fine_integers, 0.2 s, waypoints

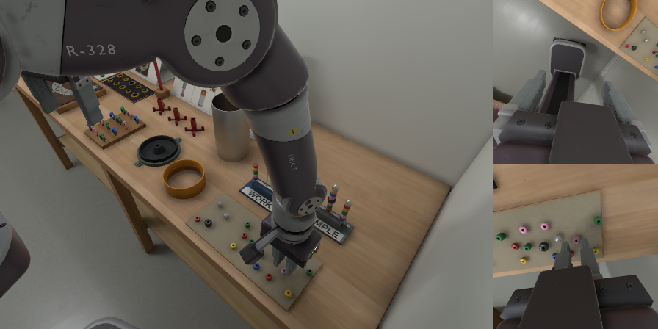R 335 -481 47, 0 0 -100, -34 -94 0, 19. L 347 -53 293, 0 0 -100, 0 -100 0, 94. Base. Camera 50 -519 592, 66 27 -70, 37 -93 -1
33489,-48082,4697,30936,-5407,-4,1890,34695,-5328,29279,-31398,-3,33,9400,0,0,0

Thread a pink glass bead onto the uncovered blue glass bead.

33457,-48167,3780,30916,-5404,-24,1890,34674,-5346,29285,-31396,0,28,9400,-15,-1,0
